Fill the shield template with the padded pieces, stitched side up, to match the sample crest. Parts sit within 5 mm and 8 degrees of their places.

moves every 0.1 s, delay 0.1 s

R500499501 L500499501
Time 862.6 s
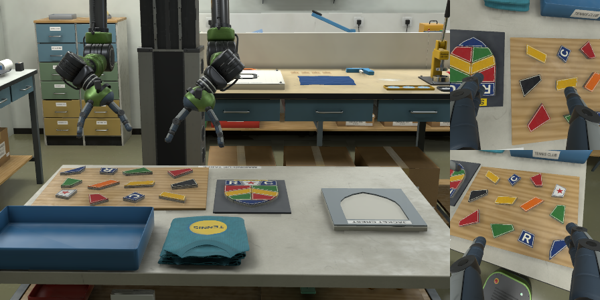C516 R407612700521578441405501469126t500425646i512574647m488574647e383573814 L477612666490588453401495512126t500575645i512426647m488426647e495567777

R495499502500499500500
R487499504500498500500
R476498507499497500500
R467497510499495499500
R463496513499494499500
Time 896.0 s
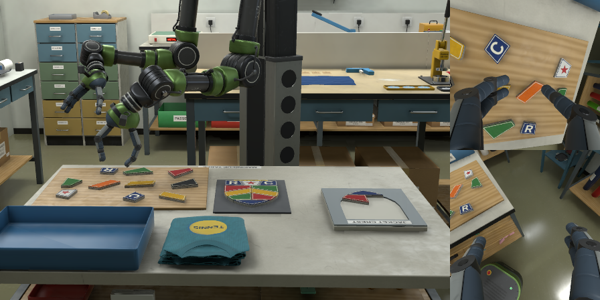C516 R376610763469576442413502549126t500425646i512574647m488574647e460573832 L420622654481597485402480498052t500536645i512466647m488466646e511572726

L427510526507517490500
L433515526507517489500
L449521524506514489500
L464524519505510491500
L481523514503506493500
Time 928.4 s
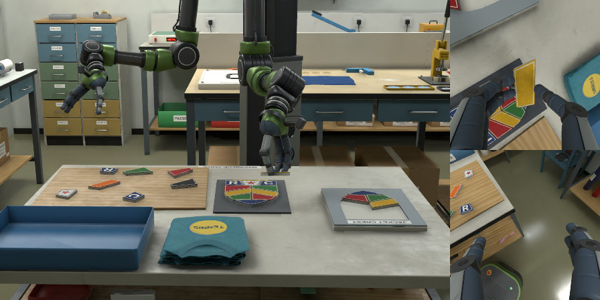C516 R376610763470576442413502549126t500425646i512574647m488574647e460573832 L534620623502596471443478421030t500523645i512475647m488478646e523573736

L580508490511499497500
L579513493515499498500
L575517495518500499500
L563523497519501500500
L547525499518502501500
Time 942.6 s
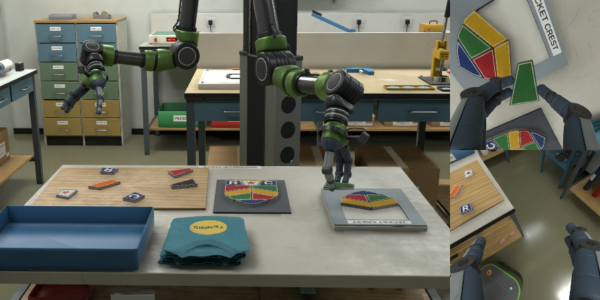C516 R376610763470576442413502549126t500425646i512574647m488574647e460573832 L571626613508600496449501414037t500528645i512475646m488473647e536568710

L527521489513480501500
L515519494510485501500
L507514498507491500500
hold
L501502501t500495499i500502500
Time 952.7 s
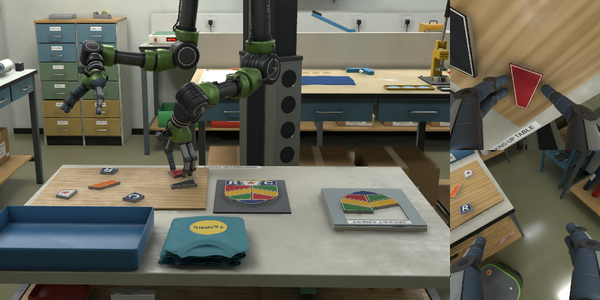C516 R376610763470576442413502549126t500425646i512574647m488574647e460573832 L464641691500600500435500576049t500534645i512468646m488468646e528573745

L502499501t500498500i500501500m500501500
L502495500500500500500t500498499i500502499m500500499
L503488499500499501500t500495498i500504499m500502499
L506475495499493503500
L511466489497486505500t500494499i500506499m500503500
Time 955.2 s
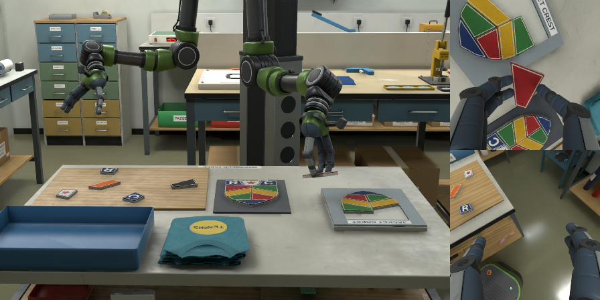C516 R376610763470576442413502549126t500425646i512574647m488574647e460573832 L562622624509596475445484418036t500528646i512473647m488475646e526573731

L572506467508467506500
L568508470509468506500
L562512475511468506500
L555516479512470506500
L543520485512473506500
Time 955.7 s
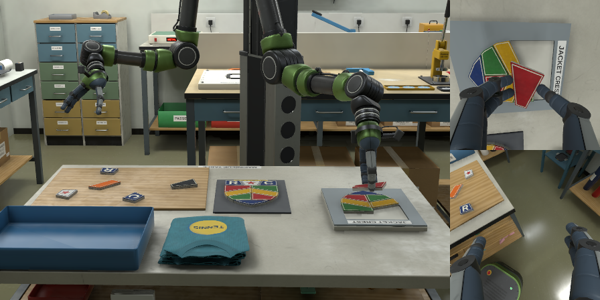C516 R376610763470576442413502549126t500425646i512574647m488574647e460573832 L592626612508599493492494401036t500528646i512473647m488475646e541566708

L531522490511477505500
L518521495509483503500
L509517498506488502500
L503511500504493501500
Lt500495498m500503499
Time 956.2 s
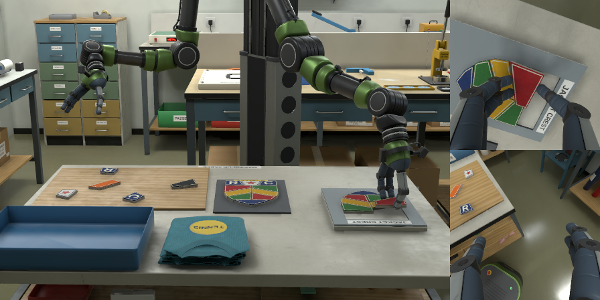C516 R376610763469576442413502549126t500425646i512574647m488574647e459573832 L602635608500600509520509402036t500528646i512473647m488475646e553555691

Lt500496499i500506499m500502500
hold
hold
Lm500502499
hold
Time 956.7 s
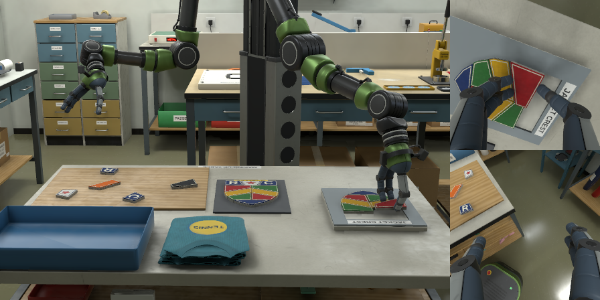C516 R376610763469576442413502549126t500425646i512574647m488574647e459573832 L602636608500599510522510403037t500528645i512473647m488475647e554553690

L499498502
hold
hold
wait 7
L501500502498499501500
L501501502496497502500
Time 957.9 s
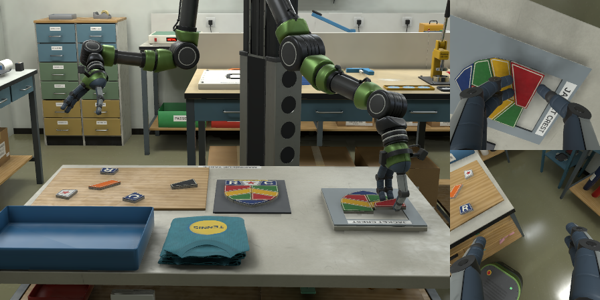C516 R376610763469576442413502549126t500425646i512574647m488574647e460573832 L602636608500599510522510403037t500528645i512473647m488475646e553554690

L500503503495495502500
L500504502
L499504502
L498503501
L498502500502500501500
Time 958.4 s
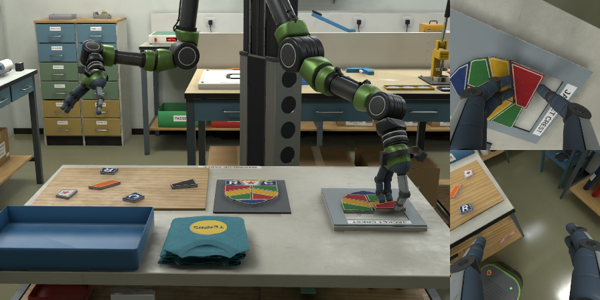C516 R376610763469576442413502549126t500425646i512574647m488574647e460573832 L602637609498600506526506404037t500528645i512473647m488475646e553555692

L499502500506500502500
L500502500508500502500
L501502503
L502501504
Lt500495499m500503500
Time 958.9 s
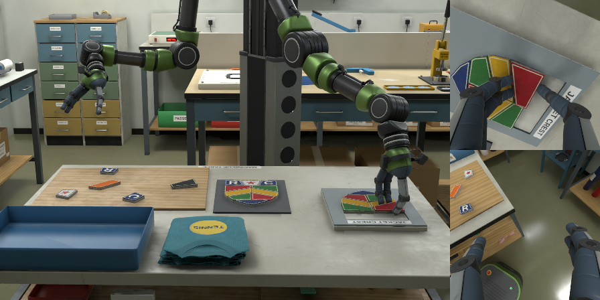C516 R376610763469576442413502549126t500425646i512574647m488574647e460573832 L601638608496599513526513404037t500528645i512473647m488475646e555551687

L501500504t500494499i500506499
Lm500503499
Li500507498
hold
Lt500493498
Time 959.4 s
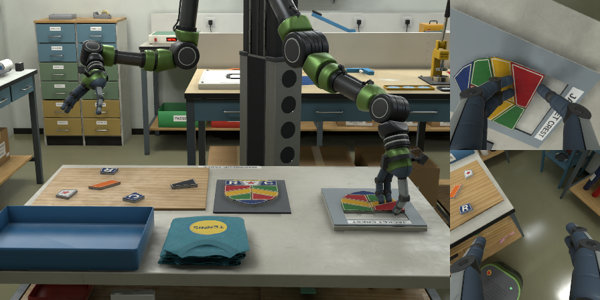C516 R376610763469576442413502549126t500425646i512574647m488574647e460573832 L602638609496599513526514404036t500528646i512473647m488476646e556551687

Lt500496499i500504499m500502500
Lt500499500i500501500m500501500
Lt500501500i500499500m500499500
Lt500503500i500497500m500497500
Lt500504500i500496500m500496500
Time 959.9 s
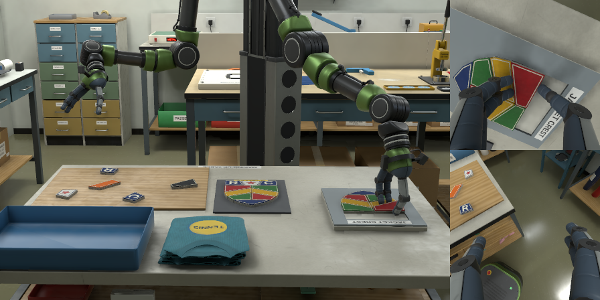C516 R376610763470576442413502549126t500425646i512574647m488574647e460573832 L602638609496599513526514404039t500530646i512472646m488475646e555551687

hold
Lm500497500
hold
L500497501m500499500
L500492501t500502500
L500485501t500501500m500499500
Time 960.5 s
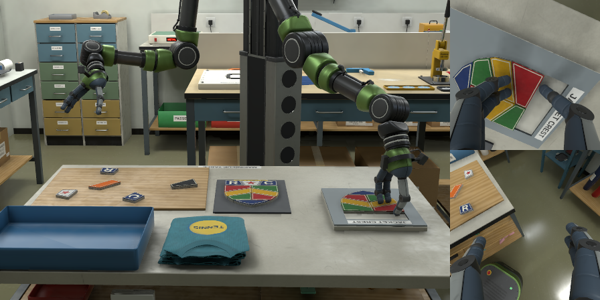C516 R376610763470576442413502549126t500425646i512574647m488574647e460573832 L602638609496599513526514404045t500532646i512469646m488471646e555551688

L501477501m500498500
L501474501t500499500
L501475501m500498501
L500480502
hold
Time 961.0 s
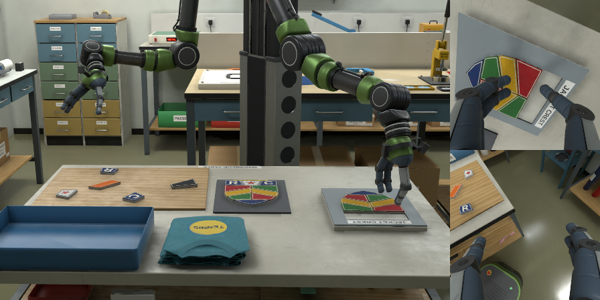C516 R376610763469576442413502549126t500425646i512574647m488574647e460573832 L602630609496599513526513404047t500533646i512469646m488469646e554554690

L500494501
hold
hold
hold
Lt500501500i500498501m500499500
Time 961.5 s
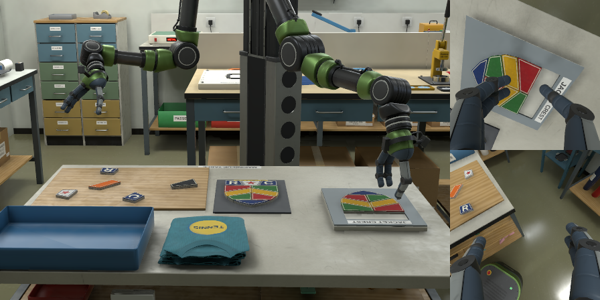C516 R376610763469576442413502549126t500425646i512574647m488574647e460573832 L602627609496599513526514404047t500533646i512469646m488468647e553554691

Lt500510502i500490503m500491502
Lt500521503i500476503m500479503
Lt500535501i500469501m500465501
Lt500532498i500472498m500467498
Lt500522497i500479497
hold
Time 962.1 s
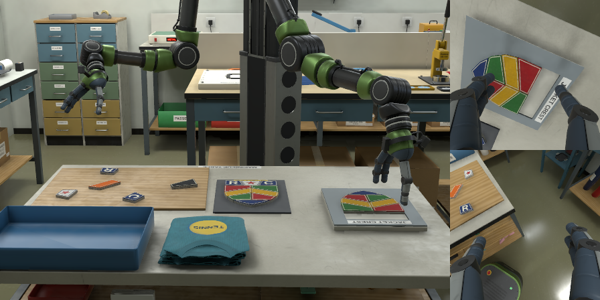C516 R376610763469576442413502549126t500425646i512574647m488574647e460573832 L602627609496599513526514404112t500566648i512438649m488435649e553554691

Lt500503499
Lm500499499
L500498499498500500500t500493500i500506500m500506500
L498495493495501499500t500488500i500512500m500511500
L494492485490503498500m500511499
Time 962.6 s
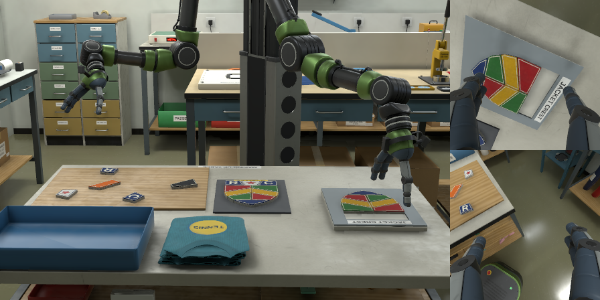C516 R376610763469576442413502549126t500425646i512574647m488574647e460573832 L602627609496599512526513404123t500571646i512430647m488431647e553554691

L489490476485504497500t500490499i500510499m500510499
L483489467480505497500t500490499i500510499m500510499
L477489458476506496500t500489500i500511500m500512500
L469490451472506496500t500489500i500512500m500512500
L461489447471506496500t500488498i500512497m500513496
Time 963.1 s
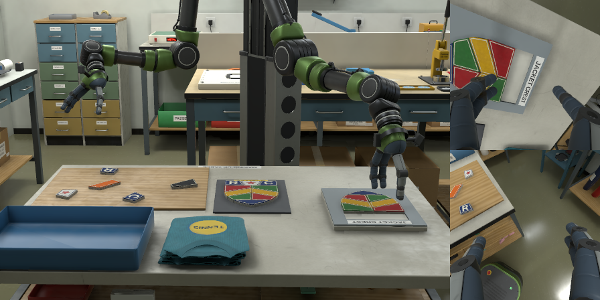C516 R376610763469576442413502549126t500425646i512574647m488574647e460573832 L595623595501599486519486403088t500554646i512448647m488448646e549558693

L456490449472504498500t500489494i500512493m500512492
L453490454475503499500t500488488i500513486m500514485
L453491461479501500500t500488486i500512487m500511488
L454492468482499501500t500491492i500505495m500500498
L455493473485498502500t500497499m500500499
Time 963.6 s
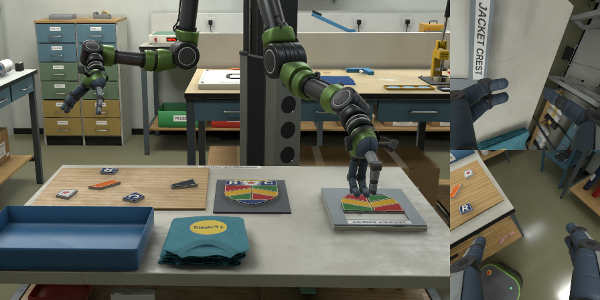C516 R376610763469576442413502549126t500425646i512574647m488574647e460573832 L576619573502587451513451414048t500534633i512469633m488469632e542560694

L456494478487497503500t500497498i500502498m500503498
L455493482489496503500m500504496
L454495486491495504500m500503498
L456495489493494504500i500501499
L463496493495495503500
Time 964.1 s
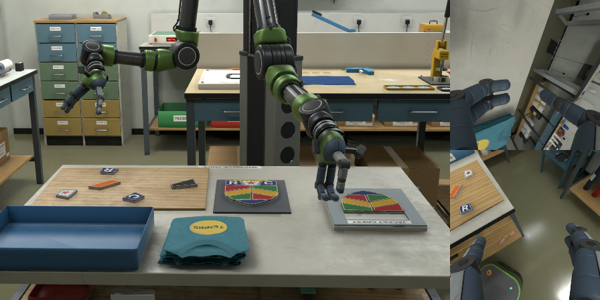C516 R376610763469576442413502549126t500425646i512574647m488574647e460573832 L557617563502578437521438424042t500530630i512471631m488471631e534561693

L471497497497496503500
L476498499498496503500
L475498500499496503500
L466498502500494504500
L455499504501493505500
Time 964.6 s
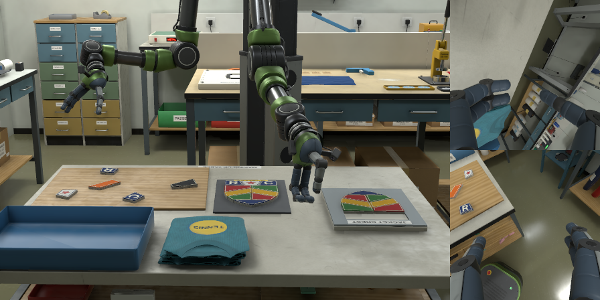C516 R376610763469576442413502549126t500425646i512574647m488574647e460573832 L544616561503575434528436429042t500530630i512471631m488471631e528561693

L444501509502491507500
L438501514503490508500
L433502520506490509500
L431503526508490510500
L431503531510490510500
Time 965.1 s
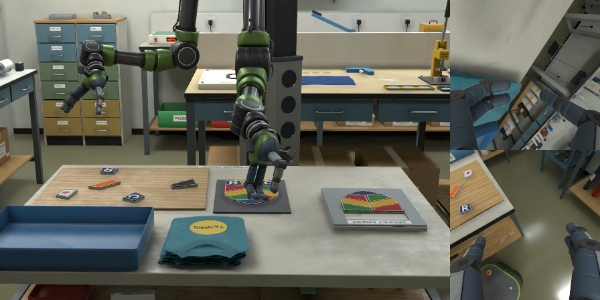C516 R376610763469576442413502549126t500425646i512574647m488574647e460573832 L519617565504578438545443431042t500530630i512471631m488471631e519563696

L432503536511490510500
L434502540512490510500
L436501543512490510500
L438500545513490509500
L440500547513490508500
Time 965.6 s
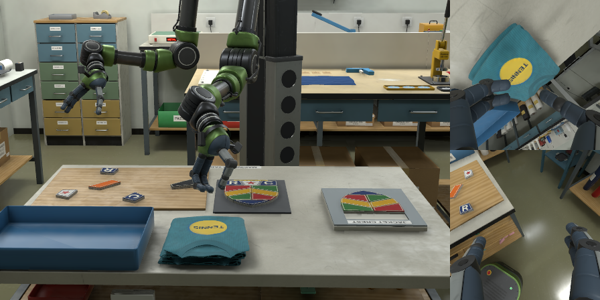C516 R376610763469576442413502549126t500425646i512574647m488574647e460573832 L489619582500588452562462432042t500530630i512471631m488471631e510564701

L442500549514490507500
L444500551514490506500
L445501553515490505500
L446502554515490504500
L448505555515490503500
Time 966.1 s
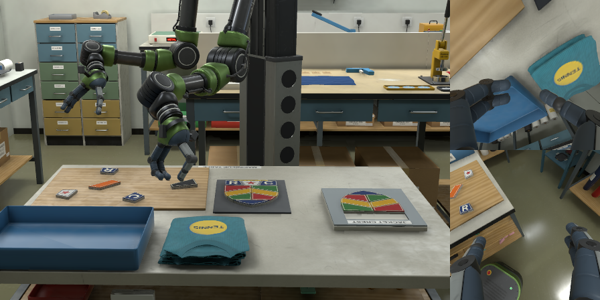C516 R376610763469576442413502549126t500425646i512574647m488574647e460573832 L464620604497595470575483436042t500530630i512471631m488471631e501564704

L450509555515489501500
L454515555515490500500
L458520553514490499500
L467525547512492499500
L476528539510493499500
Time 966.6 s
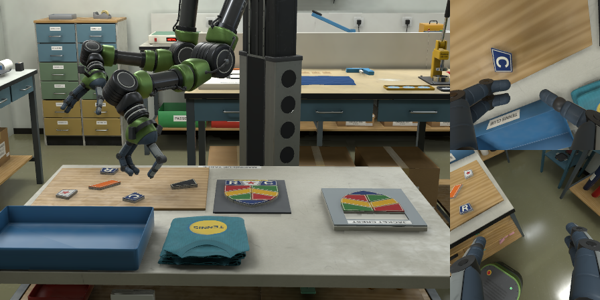C516 R376610763469576442413502549126t500425646i512574647m488574647e460573832 L443626628499600491584496446042t500530630i512471631m488471631e490561704

L486528527508495500500
L493525518505496500500
L498516509
hold
hold
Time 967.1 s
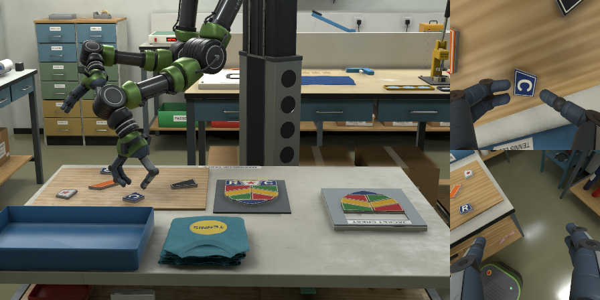C516 R376610763470576442413502549126t500425646i512574647m488574647e460573832 L438637638500600500588499452042t500530630i512471631m488471631e484557703

hold
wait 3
L500506498501501500500
L499513497501502500500
L499516497
L500515499
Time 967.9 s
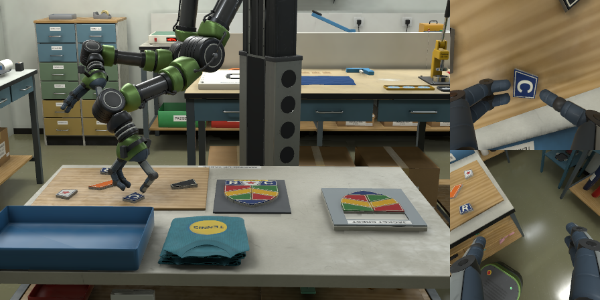C516 R376610763470576442413502549126t500425646i512574647m488574647e460573832 L438640637500600501587500450042t500530630i512471631m488471631e483556701

L501509500
L502506501
hold
hold
hold
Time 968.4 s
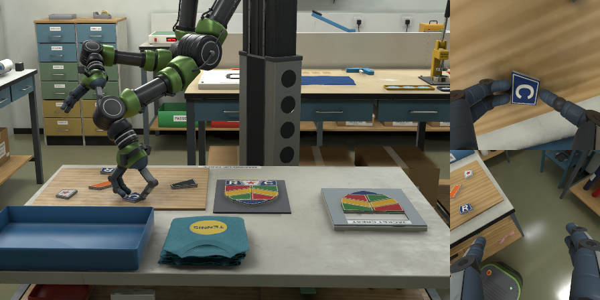C516 R376610763469576442413502549126t500425646i512574647m488574647e460573832 L438644636500600501587500450042t500530630i512471631m488471631e481554699

Lt500495500i500504500m500504500
Lt500489500i500511500m500511500
Lt500497499i500502500m500502500
Lt500497498i500502499m500502499
hold
Lt500496499i500504499m500504499
